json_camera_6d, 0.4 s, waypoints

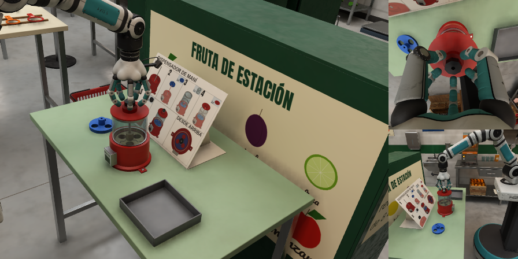R -213 -95 1245, -10 84 53, -41 45 -79, 56, tips 0 -36 147, 34 -11 147, 21 29 147, -21 29 147, -34 -11 147. Camera 843, 9 -84 -54
{"arm": {"position": [-0.213, -0.095, 1.245], "rotation": [0.905, 0.299, -0.304, -0.414, 0.452, -0.790], "gripper": 0.056, "thumb": [0.000, -0.036, 0.147], "index": [0.034, -0.011, 0.147], "middle": [0.021, 0.029, 0.147], "ring": [-0.021, 0.029, 0.147], "little": [-0.034, -0.011, 0.147]}}

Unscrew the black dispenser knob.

{"arm": {"position": [-0.212, -0.094, 1.246], "rotation": [0.906, 0.297, -0.303, -0.413, 0.457, -0.788], "gripper": 0.050, "thumb": [0.000, -0.032, 0.147], "index": [0.029, -0.010, 0.147], "middle": [0.019, 0.026, 0.147], "ring": [-0.019, 0.026, 0.147], "little": [-0.029, -0.010, 0.147]}}
